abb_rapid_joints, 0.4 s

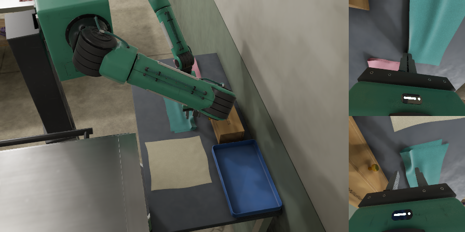R joints 64 26 -118 92 -122 48 3, 476 -99 901, 3 12 -99, -98 18 -1, 45. L joints 66 18 -122 82 65 -50 -21, 498 76 880, 1 1 -100, -98 19 -1, 2. Torso joints 941. Base. Camera 25 -1081 2126, 23 62 -75, 94 -35 0
T_ROB_R: MoveAbsJ [64.2,25.8,-117.7,91.7,-122.0,48.3,2.8], vmax, fine, tool0;
T_ROB_R: g_MoveTo 45.0;
T_ROB_L: MoveAbsJ [65.8,17.6,-121.9,82.0,65.4,-50.4,-20.6], vmax, fine, tool0;
T_ROB_L: g_MoveTo 2.0;
Set_torso [941.4];
Set_base [0.0,0.0,0.0];

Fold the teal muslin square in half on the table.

T_ROB_R: MoveAbsJ [61.9,26.0,-115.5,89.3,-121.6,41.6,-0.1], vmax, fine, tool0;
T_ROB_R: g_MoveTo 40.0;
T_ROB_L: MoveAbsJ [65.8,17.6,-121.9,82.0,65.4,-50.3,-20.6], vmax, fine, tool0;
T_ROB_L: g_MoveTo 0.0;
Set_base [-0.1,0.0,0.0];
